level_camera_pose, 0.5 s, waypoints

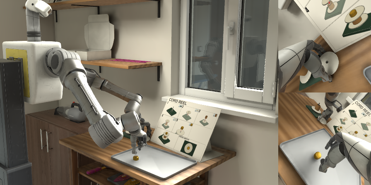R -11 623 1593, 1 100 1, 41 -2 91, 25, tips 15 22 122, 17 80 123, 7 47 80, -11 43 71. L 20 653 1916, -10 99 10, -67 1 -75, 88, tips 10 3 134, 26 -104 136, 7 -98 136, -11 -43 71. Base. Camera 673, 0 19 98, 100 1 0
R497656648501600501541498591025t500500500i500500500m500500500r500500500 L505663729490599510433501425088t500500500i500500500m500500500r500500500 B500500500

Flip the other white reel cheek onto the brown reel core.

L505663729490599510433501425065t500479501i499510501m500511498r500500497
